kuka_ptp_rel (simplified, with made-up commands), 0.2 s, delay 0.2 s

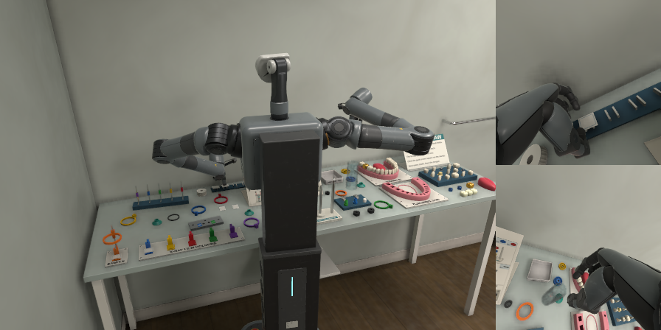R joints -41 76 47 140 65 -75 49, 419 -431 1182, 0 1 -100, 95 -32 0, 17, tips 17 23 124, 26 69 125, 6 44 75, -13 40 67. L joints 44 64 -81 103 16 -45 104, 590 214 890, 6 -17 -98, -97 -25 -1, 21, tips 17 -20 108, 26 -72 109, 6 -44 75, -13 -40 66. Torso joints 768. Base. Camera -1190 234 1754, 91 -8 -40, -11 -99 -4

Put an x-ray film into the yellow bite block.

R: PTP_REL {A1 0.05, A2 0.02, A3 0.13, A4 0.02, A5 0.12, A6 -0.13, A7 0.00}
R: GRIP(16.4)
L: PTP_REL {A1 -6.95, A2 -3.68, A3 9.48, A4 -0.21, A5 -0.28, A6 -2.60, A7 -7.29}
L: GRIP(20.9)
